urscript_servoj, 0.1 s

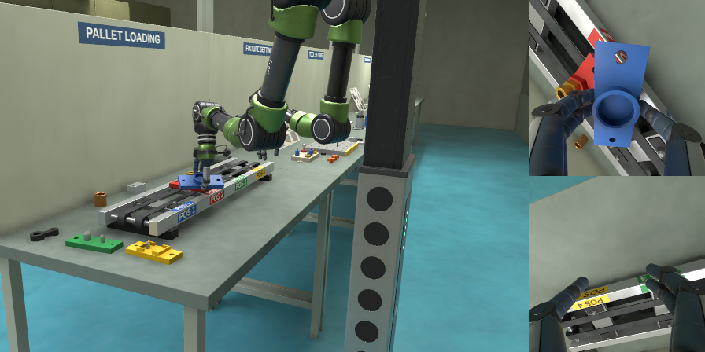R joints 24 -2 110 -39 -96 -110, 399 -439 166, 0 0 -100, 21 98 0, 80, tips 0 -49 145, 12 48 147, -12 48 147. L joints -36 16 82 -6 -113 -12, 504 -78 126, 32 -27 -91, -61 67 -41, 52, tips 0 34 145, 12 -35 146, -12 -35 146. Torso joints 836. Base. Camera -255 1230 525, 36 -90 -24, -92 -38 3
servoj([0.4216, -0.0349, 1.9157, -0.6815, -1.6739, -1.9246]) # right
rq_move(94) # right
set_thumb([0.000, -0.049, 0.145]) # right
set_index([0.012, 0.048, 0.147]) # right
set_middle([-0.012, 0.048, 0.147]) # right
servoj([-0.6264, 0.2877, 1.4232, -0.1025, -1.9661, -0.2044]) # left
rq_move(149) # left
set_thumb([0.000, 0.034, 0.145]) # left
set_index([0.012, -0.035, 0.146]) # left
set_middle([-0.012, -0.035, 0.146]) # left
set_torso([0.836])
set_base([0.000, 0.000, 0.0000])

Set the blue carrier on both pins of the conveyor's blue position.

servoj([0.4224, -0.0370, 1.9182, -0.6815, -1.6734, -1.9252]) # right
rq_move(93) # right
set_thumb([0.000, -0.050, 0.145]) # right
servoj([-0.5260, 0.4260, 1.2169, -0.3235, -1.9688, -0.6575]) # left
rq_move(178) # left
set_thumb([0.000, 0.017, 0.140]) # left
set_index([0.012, -0.021, 0.143]) # left
set_middle([-0.012, -0.022, 0.143]) # left
set_base([0.000, 0.000, 0.0002])
